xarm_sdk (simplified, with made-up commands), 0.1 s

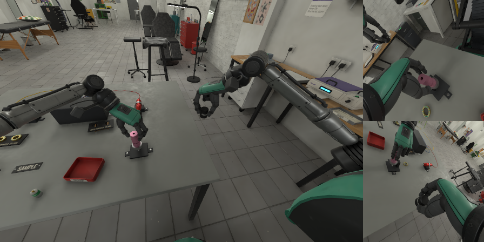R 480 -254 996, 0 -1 -100, 82 58 0, 23, tips 15 27 124, 25 64 125, 6 66 125, -10 43 56, -22 42 51. L 527 19 895, -1 -1 -100, 48 88 -1, 37, tips 15 -21 124, 24 -73 126, 6 -73 125, -10 -40 66, -21 -39 59. Base. Head -20 34. Camera 143 -29 1292, 69 -28 -67, -33 -94 5
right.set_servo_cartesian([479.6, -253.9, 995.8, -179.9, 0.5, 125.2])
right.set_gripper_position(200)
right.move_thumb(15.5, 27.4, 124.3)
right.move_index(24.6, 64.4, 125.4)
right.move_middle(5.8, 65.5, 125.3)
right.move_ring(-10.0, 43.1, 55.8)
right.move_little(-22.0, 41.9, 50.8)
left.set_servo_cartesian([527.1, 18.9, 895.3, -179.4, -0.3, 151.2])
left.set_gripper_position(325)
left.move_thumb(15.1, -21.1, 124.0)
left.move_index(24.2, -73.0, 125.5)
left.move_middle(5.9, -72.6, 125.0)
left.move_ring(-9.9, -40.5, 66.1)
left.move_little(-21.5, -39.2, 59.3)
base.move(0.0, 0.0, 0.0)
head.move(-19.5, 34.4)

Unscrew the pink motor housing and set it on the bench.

right.set_servo_cartesian([479.5, -254.1, 996.0, -180.0, 0.5, 125.2])
right.set_gripper_position(69)
right.move_thumb(16.5, 40.6, 121.2)
right.move_index(23.1, 58.3, 123.5)
right.move_middle(6.3, 58.5, 122.1)
right.move_ring(-10.2, 43.4, 55.7)
right.move_little(-21.6, 41.9, 50.7)
left.set_servo_cartesian([527.0, 17.9, 894.9, -179.4, -0.3, 129.2])
left.set_gripper_position(216)
left.move_thumb(15.1, -30.1, 124.0)
left.move_index(24.2, -67.1, 125.5)
left.move_middle(5.9, -68.6, 124.9)
left.move_ring(-9.9, -40.8, 66.1)
left.move_little(-20.8, -38.8, 59.5)
base.move(0.0, -0.1, 0.0)
